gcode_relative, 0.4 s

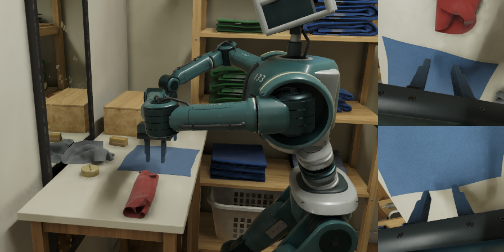R 428 -295 49, 0 -2 -100, 100 -2 0, 40. L 434 -74 47, 0 0 -100, 100 -3 0, 39. Base. Camera 191 1116 542, 11 -95 -30, -99 -12 2

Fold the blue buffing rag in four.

T1 G91 G1 X0.5 Y-0.7 Z-2.7
T2 G91 G1 X0.8 Y-0.3 Z-3.3
